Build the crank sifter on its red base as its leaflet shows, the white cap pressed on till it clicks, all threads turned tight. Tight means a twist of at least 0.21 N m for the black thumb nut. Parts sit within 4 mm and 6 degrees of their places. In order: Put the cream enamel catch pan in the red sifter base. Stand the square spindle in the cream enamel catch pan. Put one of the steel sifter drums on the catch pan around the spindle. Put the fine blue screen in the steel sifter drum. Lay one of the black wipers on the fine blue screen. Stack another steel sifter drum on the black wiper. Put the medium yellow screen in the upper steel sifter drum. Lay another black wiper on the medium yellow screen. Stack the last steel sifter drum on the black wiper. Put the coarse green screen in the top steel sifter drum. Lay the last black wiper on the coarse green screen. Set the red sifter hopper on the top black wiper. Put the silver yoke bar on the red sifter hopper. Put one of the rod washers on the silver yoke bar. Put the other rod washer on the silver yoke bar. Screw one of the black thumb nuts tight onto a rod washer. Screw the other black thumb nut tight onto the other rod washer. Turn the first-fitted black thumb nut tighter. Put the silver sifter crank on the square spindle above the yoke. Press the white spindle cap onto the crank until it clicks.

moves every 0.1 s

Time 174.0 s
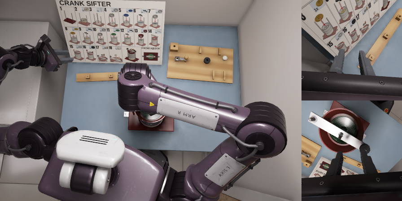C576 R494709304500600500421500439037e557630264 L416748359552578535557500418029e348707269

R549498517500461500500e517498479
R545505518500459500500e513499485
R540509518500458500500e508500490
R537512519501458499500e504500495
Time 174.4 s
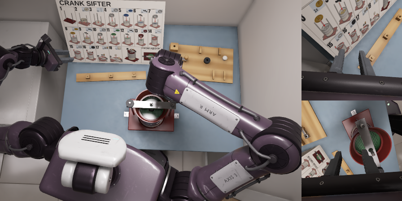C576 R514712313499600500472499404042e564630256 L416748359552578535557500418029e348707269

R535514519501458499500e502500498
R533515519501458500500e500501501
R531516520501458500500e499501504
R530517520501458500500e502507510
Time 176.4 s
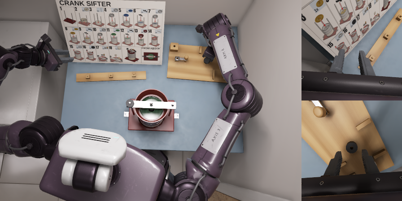C576 R566764363500600500554500584042e564672290 L416749359552578535557500418029e348707269

R501501499e497504503
hold
hold
R499507498
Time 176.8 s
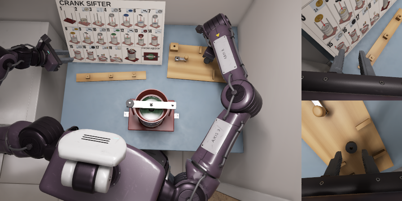C576 R566764363500600500554500584042e564672290 L416748359552578535557500418029e348707269

R499514498
R499520498
R500522498
R500517499e498517504
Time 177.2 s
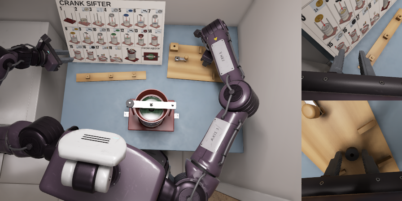C576 R566774363500600500554500584042e564677291 L416748359552578535557500418029e348707269

R500510499500500500460e499513503
R501505498500500500460e499507502
R501501498500500500460
hold
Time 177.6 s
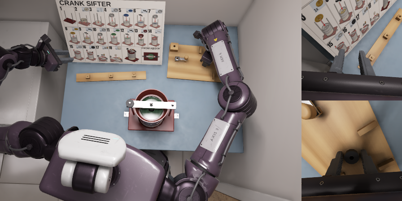C576 R566775363500600500554500584031e564680292 L416748359552578535557500418029e348708269

R500501498500500500462
hold
R500499498
R500493498
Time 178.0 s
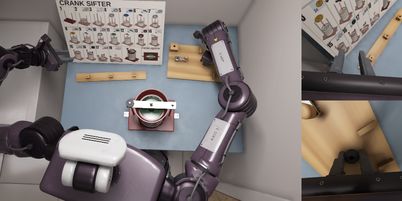C576 R566775363500600500554500584029e564680292 L416748359552578535557500418029e348708269

R499483497500499500500
R495469492500496500500
R490459486500492501500
R485453479500488501500
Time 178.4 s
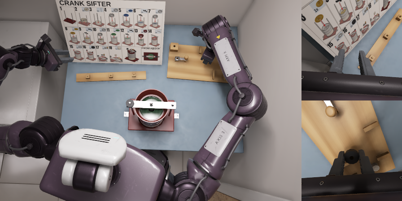C576 R563763361500600500549500587029e567672288 L416748359552578535557500418029e348708269

R481451474500485500500
R479452471499482500500
R477453470499479500500e502464479
R476455468499477500500e500463477
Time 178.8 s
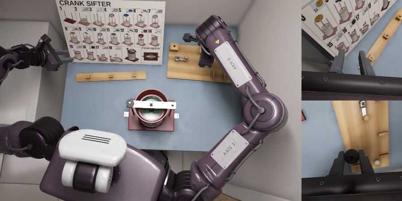C576 R552739347500600501518499598029e572656277 L416748359552578535557500418029e348708269

R475457465499476500500e496462475
R474460463499474501500e495465473
R474461461499473501500e494467471
R473464459499473500500e492469469
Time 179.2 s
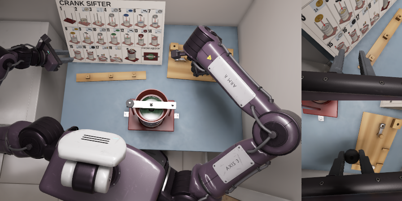C576 R540722331500600501479499598029e571640264 L416748359552578535557499418029e348707269

R473467457499474500500e494476470
R472472455499475501500e499483471
R471477454499476501500
R473487455499479500500
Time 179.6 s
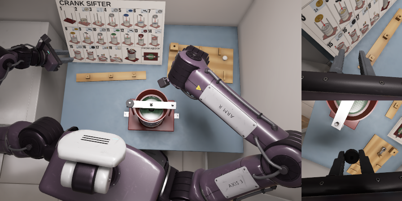C576 R528711312500600501444499583029e570631250 L416748359552578535557500418029e348707269

R477498459499484500500
R484506471499489501500
R492510485499494501500
R497507494
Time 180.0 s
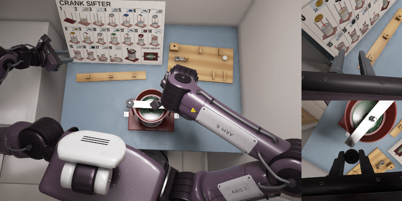C576 R521713302500600500433500574029e573632246 L416748359552578535557500418029e348707269

hold
hold
hold
R499504495501500500500
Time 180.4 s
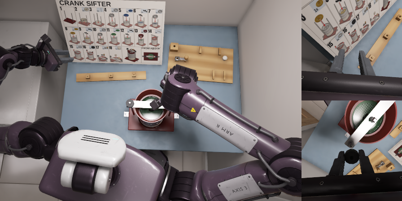C576 R521714302500600500433500574029e573632246 L416748359552578535557500418029e348707269

R498508494
R499512495
R499514497
R500511498
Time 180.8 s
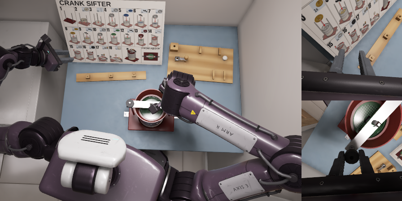C576 R520719300500600500433500574029e574634247 L416748359552578535557500418029e348707269

R500508498
R500506498
R501504498
hold
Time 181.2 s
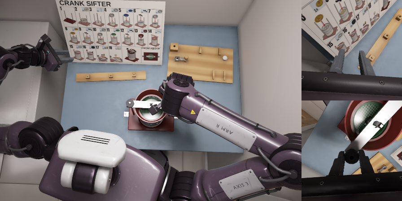C576 R520722300500600500433500574029e575635249 L416748359552578535557500418029e348707269

hold
hold
R501504499
R500508499
R500508499
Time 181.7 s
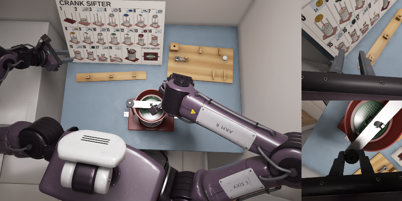C576 R520723300500600500433500574029e575635250 L416748359552578535557500418029e348707269

R501506498500504500500
R501503498500524500500e500501501
R501502498500546500500
R501502497500556500500
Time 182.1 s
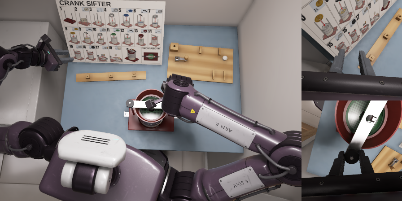C576 R520725300500600500454500589029e575636251 L416748359552578535557500418029e348707269

R501502497500558500500
R501502497500558500500e503505505
R501502497500558500500
R501502497500559500500
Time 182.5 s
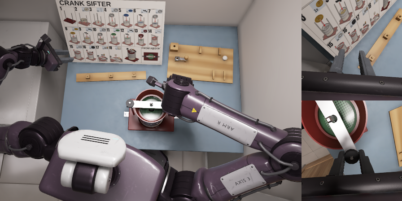C576 R520725300500600500549500587029e577639252 L416748359552578535557500418029e348707269

R501502496500559500500e498498500
R501502496500558500500e496495498
R501502496499558499500e499501503
R500502496499558500500e501505506
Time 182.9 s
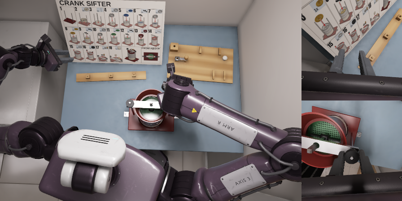C576 R520725300500600500599500516029e577639252 L416749359552578535557499418029e348707269

R500502496500558500500e498499501
R500502496499558500500e497497500
R500502496499558500500e500502503
R500502496499558500500e502506506
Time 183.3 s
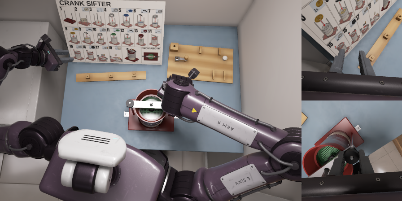C576 R520725300500600500575500434029e577639252 L416748359552578535557500418029e348707269

R499502496499559500500e500501503
R499502497499558500500e497497501
R499502497499558500500
R499502497500558500500e503506505
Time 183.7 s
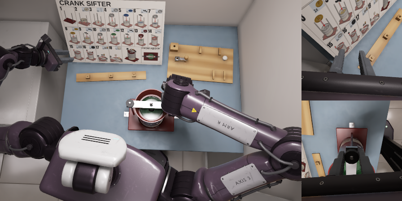C576 R520725300500600500495500400029e577639253 L416748359552578535557500418029e348707269

R499502497500558501500e500500501
R499502497500558501500e498497499
R500502498500558501500
R500502498499558501500e502506504
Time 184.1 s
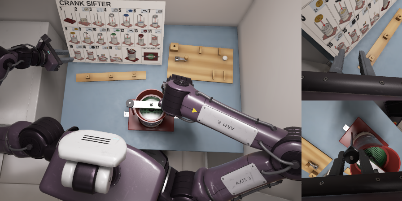C576 R520725300500600501419500441029e578640253 L416748359552578535557500418029e348707269

R500502498499556500510
R500502498500543500508
R500501498500524501500
R500500498500490501500e500499499
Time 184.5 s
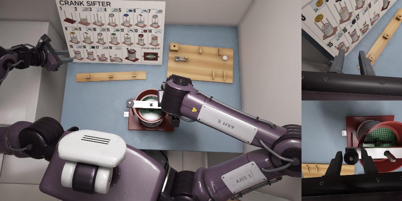C576 R520725300500600501400500500039e579642254 L416748359552578535557500418029e348707269

R501498498500458500500
R501498498500445500500e495493496
R501498498500443500500
R501498498500442500500
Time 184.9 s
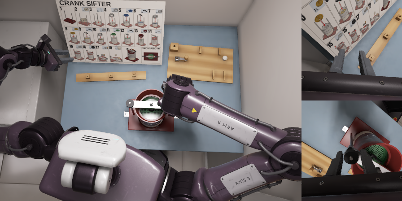C576 R520725300500600500427500432037e577639252 L416748359552578535557500418029e348707269

R501499498500442500500e495492497
R501499499500442500500
R500499498500442500500e495493496
R500500498500443500500
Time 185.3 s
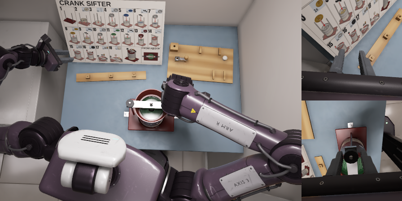C576 R520725300500600500497500400037e575636251 L416748359552578535557500418029e348707269

R501499498501443500500e495494496
R501499499500442501500
R501500499500442500500e494493496
R501500499501443500500
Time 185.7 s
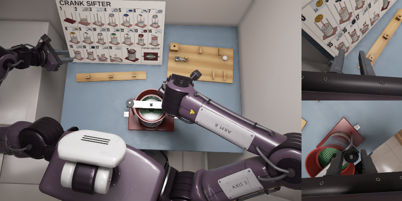C576 R520725300500600500582500443037e573633249 L416748359552578535557500418029e348707269

R500499498500443500500
R500499498500443500500e500500501
R501500499500442501500
R501500499500442501500
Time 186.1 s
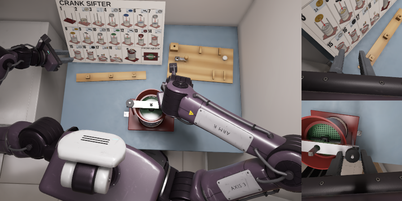C576 R520725300500600500596500528037e573633248 L416748359552578535557500418029e348707269

R501499499500443500500e500500502
R500500498500443500500
R500500499500442500500
R501500499500442500500e501500501
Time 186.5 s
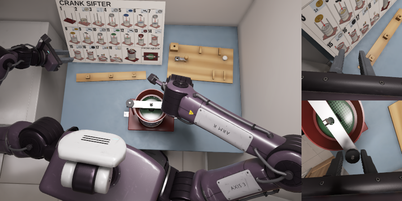C576 R520725300500600500539500592037e572632248 L416748359552578535557500418029e348707269

R501499498500443501500
R501499498500442501500
R501500499500442500500
R500500499500443500500
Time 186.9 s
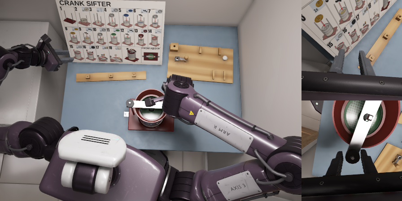C576 R520725300500600500452500588037e572631247 L416748359552578535557500418029e348707269

R500499499500445500463
R500499498500457500500
R501500498500472500500e496496497
R501500499500487500500
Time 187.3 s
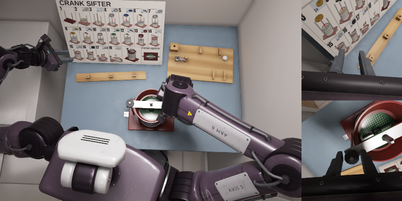C576 R520725300500600500409500541037e570630246 L416748359552578535557500418029e348707269

R501500499500496500500
hold
hold
hold
hold
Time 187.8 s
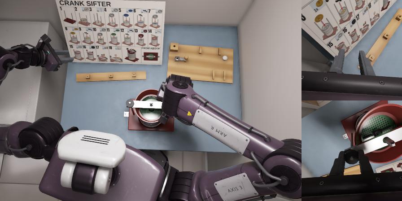C576 R520725300500600500407500537027e569629245 L416748359552578535557500418029e348707269

R501500499500525500500
R501500499501550500500e506505505
R501500498501557500500
R501500498500558500500
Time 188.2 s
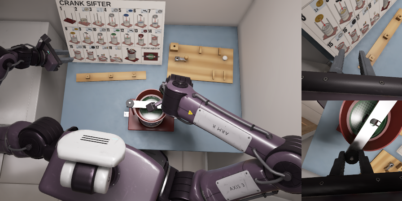C576 R520725300500600500454500589027e572631247 L416748359552578535557499418029e348707269

R502500498500558500500e505506505
R502500498501558500500
R502500497500557500500
R502500497500557500500e503506505
